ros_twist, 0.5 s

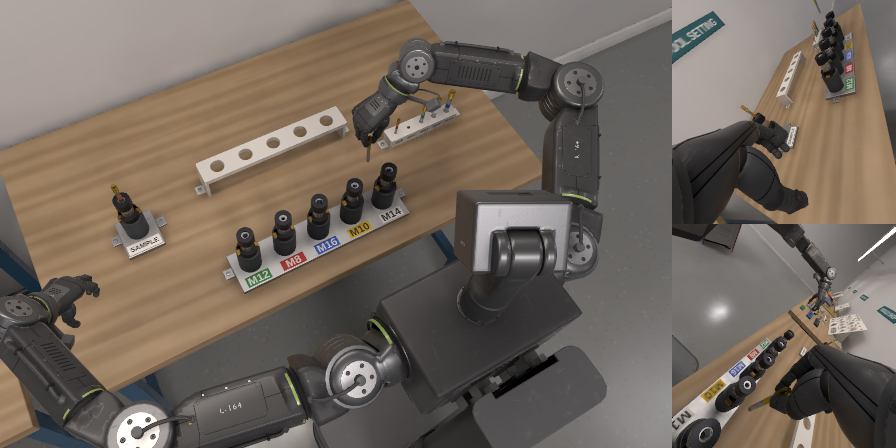R 487 -82 273, 0 -1 -100, -8 100 -1, 0, tips 13 30 105, 14 47 106, 6 37 54, -9 36 48, -18 35 44. L 444 564 202, 0 0 -100, -70 71 0, 51, tips 13 -8 105, 20 -71 105, 5 -71 106, -8 -34 56, -18 -33 50. Base. Camera -79 367 1284, 38 -26 -89, -48 -87 5

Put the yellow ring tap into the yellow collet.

right_twist: {linear: {x: -0.024, y: 0.041, z: -0.036}, angular: {x: 0.00, y: -0.01, z: 0.17}}
right_gripper: {position: 0.000}
right_thumb: {thumb_x: 0.000, thumb_y: -0.006, thumb_z: 0.002}
right_index: {index_x: -0.003, index_y: 0.009, index_z: 0.001}
right_middle: {middle_x: 0.000, middle_y: 0.000, middle_z: 0.002}
right_ring: {ring_x: 0.000, ring_y: -0.002, ring_z: 0.001}
right_little: {little_x: 0.000, little_y: 0.000, little_z: 0.000}
left_twist: {linear: {x: 0.000, y: 0.000, z: 0.000}, angular: {x: 0.00, y: 0.00, z: 0.00}}
left_gripper: {position: 0.051}
left_thumb: {thumb_x: 0.000, thumb_y: 0.000, thumb_z: 0.000}
left_index: {index_x: 0.000, index_y: 0.000, index_z: 0.000}
left_middle: {middle_x: 0.000, middle_y: 0.000, middle_z: 0.000}
left_ring: {ring_x: 0.000, ring_y: 0.000, ring_z: 0.000}
left_little: {little_x: 0.000, little_y: 0.000, little_z: 0.000}
cmd_vel: {linear: {x: 0.000, y: 0.000}, angular: {z: 0.000}}
